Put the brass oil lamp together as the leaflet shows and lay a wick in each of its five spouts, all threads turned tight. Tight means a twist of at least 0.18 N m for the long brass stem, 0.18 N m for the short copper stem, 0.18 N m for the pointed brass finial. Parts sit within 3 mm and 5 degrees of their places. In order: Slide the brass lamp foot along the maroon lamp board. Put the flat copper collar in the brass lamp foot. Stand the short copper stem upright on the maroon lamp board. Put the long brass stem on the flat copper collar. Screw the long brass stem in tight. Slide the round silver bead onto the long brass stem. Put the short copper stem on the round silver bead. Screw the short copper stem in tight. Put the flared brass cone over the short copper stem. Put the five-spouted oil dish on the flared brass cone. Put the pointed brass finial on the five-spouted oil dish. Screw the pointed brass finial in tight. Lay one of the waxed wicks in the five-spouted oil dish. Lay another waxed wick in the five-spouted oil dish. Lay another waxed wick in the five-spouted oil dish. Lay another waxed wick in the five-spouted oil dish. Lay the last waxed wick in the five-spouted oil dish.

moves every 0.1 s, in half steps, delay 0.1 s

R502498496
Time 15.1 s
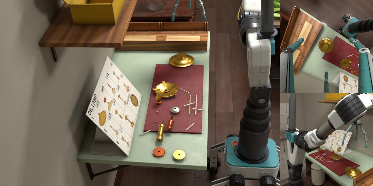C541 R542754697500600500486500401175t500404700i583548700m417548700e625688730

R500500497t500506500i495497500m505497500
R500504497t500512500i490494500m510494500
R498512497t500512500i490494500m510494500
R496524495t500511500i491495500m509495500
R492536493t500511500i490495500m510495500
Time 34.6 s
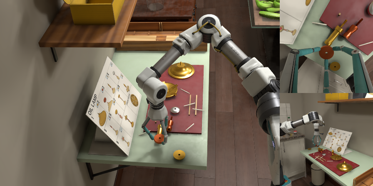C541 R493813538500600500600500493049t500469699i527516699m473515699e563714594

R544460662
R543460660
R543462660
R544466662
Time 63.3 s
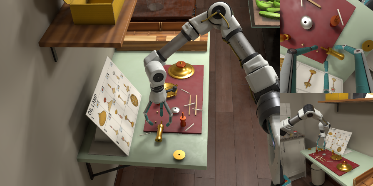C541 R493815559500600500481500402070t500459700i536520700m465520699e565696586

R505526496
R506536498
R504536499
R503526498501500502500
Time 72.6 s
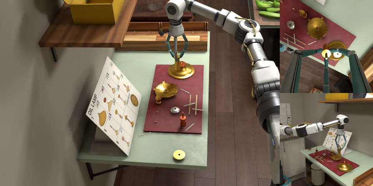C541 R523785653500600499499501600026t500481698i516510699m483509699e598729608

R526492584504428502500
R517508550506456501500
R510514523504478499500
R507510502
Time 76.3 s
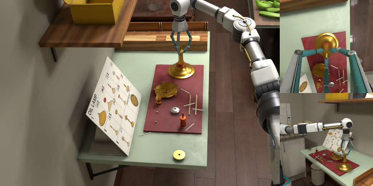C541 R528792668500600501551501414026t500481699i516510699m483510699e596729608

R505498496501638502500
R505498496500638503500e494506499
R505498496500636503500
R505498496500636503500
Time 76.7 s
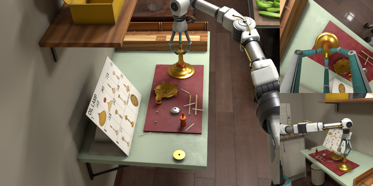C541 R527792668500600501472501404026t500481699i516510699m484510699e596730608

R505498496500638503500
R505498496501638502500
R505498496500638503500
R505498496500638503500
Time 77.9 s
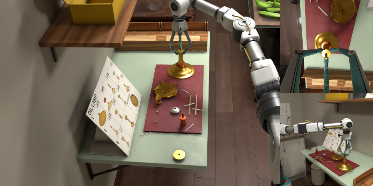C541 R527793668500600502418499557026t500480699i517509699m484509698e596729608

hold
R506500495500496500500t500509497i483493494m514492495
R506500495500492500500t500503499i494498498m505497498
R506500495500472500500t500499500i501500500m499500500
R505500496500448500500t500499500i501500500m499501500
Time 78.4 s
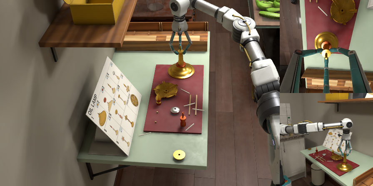C541 R527793668500600502416499555027t500479699i517510699m483509699e596729608

R505500496500414500500t500498500i502500500m499501500
R505498496502386499500t500498500i502500500m499502500
R505496493500370497500t500496500i503501500m497502500
R505496493500364497500t500497500i503501500
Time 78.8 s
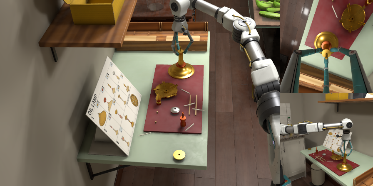C541 R527793668500600502400500505032t500477699i520511699m482511699e596729608

R505496493500362497500t500499500
R505496493500360497500t500499500i502501500m498501500
R505496493500360497500i501501500m498501500e494508499
R503496495500360497500
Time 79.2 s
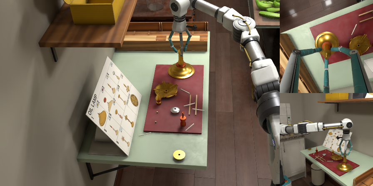C541 R528793668500600502429501430038t500474699i523512699m479512699e596729608

R503498495499362498500
R505496496499362498500t500499501m499501501
R505496493500362500500
R505496493502360499500i500501500
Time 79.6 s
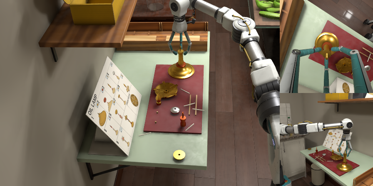C541 R527793668500600501504501400041t500473699i523513699m477513699e596729608

R505498493502360499500
R505496493502360499500
R505496493500362497500
R506496495500362497500e490504500
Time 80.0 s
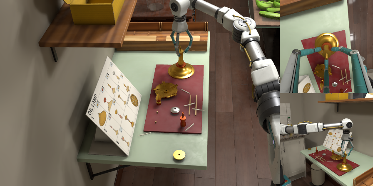C541 R527793668500600502577501437042t500472700i523514699m477514700e596729608

R505496496500362497500e487506500
R503498495499360498500
R503498495499360498500
R505496493502360499500
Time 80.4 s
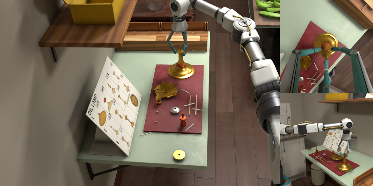C541 R527793668500600501599500515042t500473700i523514699m477514700e596730608

R505496493502362499500
R506496495500362497500
R503496495500362497500
R503496495499360498500
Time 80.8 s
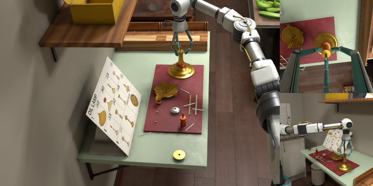C541 R528793668500600502556498583042t500473700i523514699m477514700e596730608

R505498493499360498500
R506498495499364498500
R505496493500380497500e490506500
R505496493502404499500e496506501
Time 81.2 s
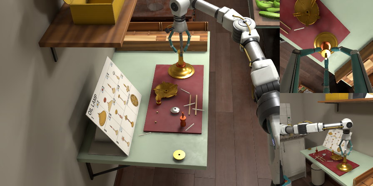C541 R527793668500600501477499597042t500473700i523514699m477514700e596730608

R505498493500440500500e493506501
R506498495
hold
hold
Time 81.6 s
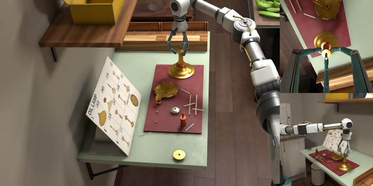C541 R527793668500600501445499583042t500473700i523514699m477514700e596731608

hold
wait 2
R507496492
R508496491
hold
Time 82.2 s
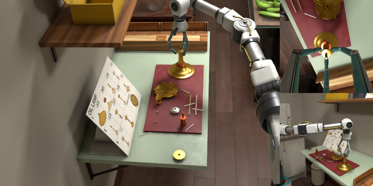C541 R528793668500600501445499583042t500473700i523514699m477514700e597731608

hold
hold
R505498493500504500500t500503500i498499500m503498500
R505498493500514500500t500509500i493496501m508495500
R505498493500532500500t500513500i490494501m511493500
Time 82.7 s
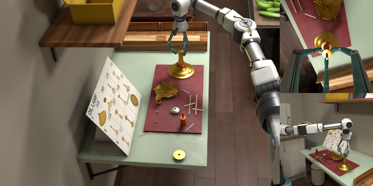C541 R528793668500600501447499585035t500476700i521513699m480512700e597731608

R503496495500554500500t500513500i490494500m511494500
R503496495501586502500t500502499i496498498m503498498
R505498496501614502500t500506496i489494495m510493495
R505498496500630503500t500512494i482491492m516489492
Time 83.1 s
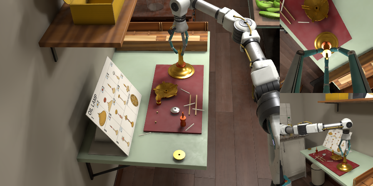C541 R528793668500600502490498599027t500481700i519510700m484510700e597731608

R506496495500636503500t500515494i480491492m518489492
R505494493500638503500m517490493
R505494493501638502500t500516495i479491493m518489493e494506499
R506494495501638502500i478491492e494506499
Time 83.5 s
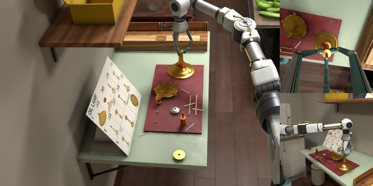C541 R528793667500600501566499575026t500481699i518509699m484509699e597730608

R506494495500638503500
R506494495500638503500i479491492
R506494495500638503500
R506494495501638502500
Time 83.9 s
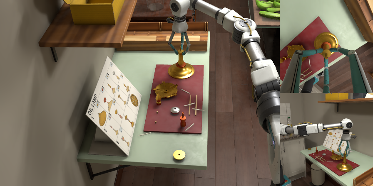C541 R528793667500600501600500503025t500481699i517509699m484509699e597731608

R506494495501638502500
R506494495501638502500
R506494495500638503500
R509494495500638503500
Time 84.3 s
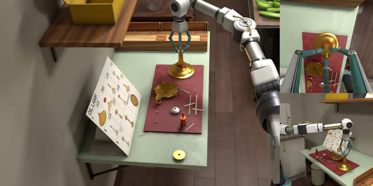C541 R527793668500600501570501428025t500481699i517510699m484509699e597730608

R509494495500638503500e494502499
R508494494501638502500m520489492e490500500
R508494494501638502500e490500500
R508494494500638500500i481489493m521489492e490500497
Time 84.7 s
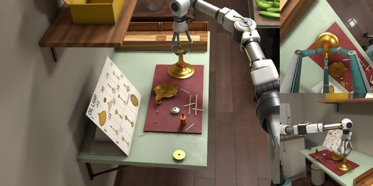C541 R527793668500600502494502400026t500481699i516510699m483509699e597731608

R508494494500638503500e490498500
R508494494500638503500e492496499
R507494492500638503500e492494499
R507494492498638501500e490496497
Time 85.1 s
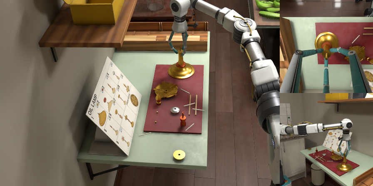C541 R528793668500600502423501437025t500482699i517510699m483509699e597731608

R507494492498638501500
R507494492501638502500
R507494492501634502500
R507494492501620502500
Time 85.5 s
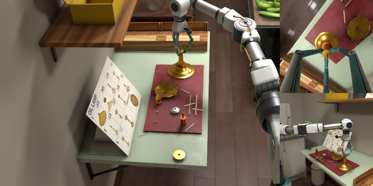C541 R528793668500600502401500514025t500482699i517510699m483509699e597730608

R505494493500598503500
R505494493498562501500
hold
R505494493500508500500
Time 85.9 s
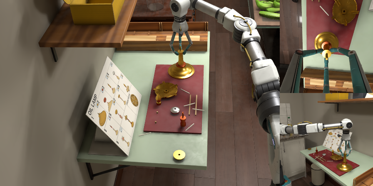C541 R528793668500600501417499555025t500482699i517510699m484509699e597730608

hold
hold
R507494492500498500500t500511496i485492494m516491494
R507494492500492500500t500504499i495497498m505497498
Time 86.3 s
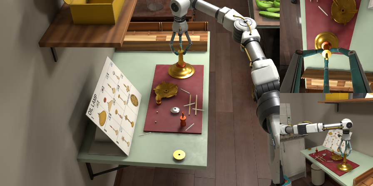C541 R528793668500600502417499555026t500482699i517510699m484509699e597730608

R505494493500474500500t500499500i501500500m499500500
R505494493500450500500t500499500i501500500m499501500
R505494493502414499500t500498500i502500500m499501500
R506496495500386497500t500498500i502501500m499502500
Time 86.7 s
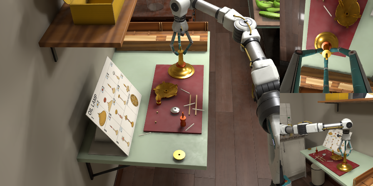C541 R528793668500600502405499532031t500479699i519511699m481510700e597730608

R506498495500370497500t500495500i505502500m496504500e492506499
R506498495500364497500t500495500i504502500m496503500
R507498492500362497500
R505496493500360497500t500498500
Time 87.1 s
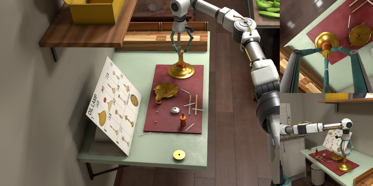C541 R528793668500600502411501454040t500474699i523513699m477513700e597730608

R505496493500360497500
R503496495499362498500
R505496496499362498500
R505496493500362500500
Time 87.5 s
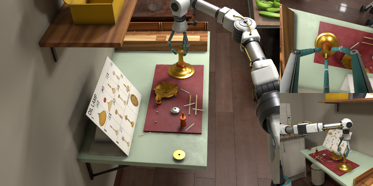C541 R528793668500600501474501403041t500473699i524513699m477514700e596729608

R505496493502360499500e496508501
R505498493502360499500
R506498495500360497500
R505496496500362497500
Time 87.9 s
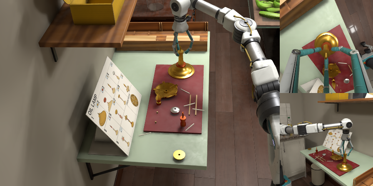C541 R528793668500600501555501416041t500473699i524513699m477514700e597731608

R506494495500362497500
R505496493502362499500
R505496493500362500500
R503496495499360498500
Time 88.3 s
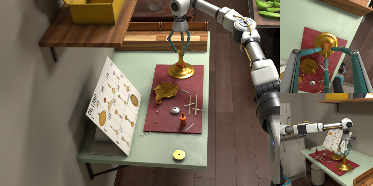C541 R528793668500600502599500484041t500473699i524513699m477514700e597730608

R503496495500360497500e492504499
R503496495500360497500
R505498493499362498500
R506498495499362498500
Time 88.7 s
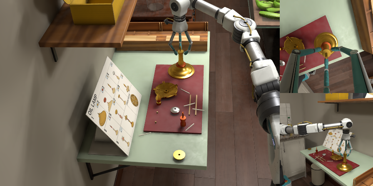C541 R528793668500600501578499563041t500473699i524513699m477514700e596730608

R505496493502362499500
R505496493502362499500
R505496493500362497500
R506496495500364497500
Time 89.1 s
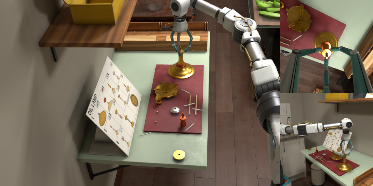C541 R528792668500600502506498600041t500473699i524513699m477514700e597730608

R505496496499380498500
R506496495499402498500e493504498
R505496493500440500500
R505498493500470500500
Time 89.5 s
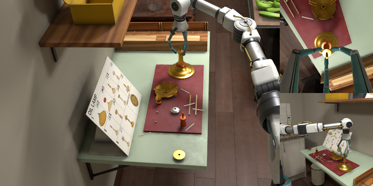C541 R528792668500600502447499585041t500473699i524513699m477514700e597731608

hold
hold
hold
R503496495500506500500t500502501i498499500m503498500
R505496493500516500500t500507501i493496500m507496500
